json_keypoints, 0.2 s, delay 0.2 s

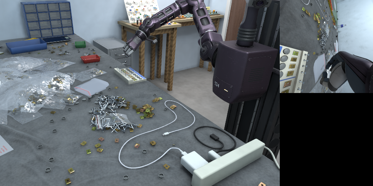R 407 -429 130, 47 -34 -81, 58 81 0, 3, tips 15 28 90, 15 51 92, 5 36 62, -9 34 56, -18 33 50. Base. Camera 726 704 512, -29 -84 -45, -95 32 1
{"arm": {"points": [349.9, -388.4, 228.0, 400.0, -438.2, 130.3, 413.3, -419.6, 130.4], "thumb": [14.8, 28.1, 90.2], "index": [15.0, 50.8, 91.5], "middle": [5.1, 36.4, 61.8], "ring": [-8.6, 33.6, 55.7], "little": [-18.3, 32.6, 49.7]}, "base": [0.0, 0.0, 0.000]}

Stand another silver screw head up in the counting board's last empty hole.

{"arm": {"points": [372.1, -430.3, 243.8, 394.3, -460.5, 129.2, 407.6, -442.2, 129.2], "thumb": [14.8, 28.8, 90.3], "index": [14.9, 50.5, 91.4], "middle": [4.7, 36.6, 61.5], "ring": [-8.6, 33.6, 55.8], "little": [-18.1, 32.6, 49.7]}, "base": [-0.1, -0.1, 0.000]}
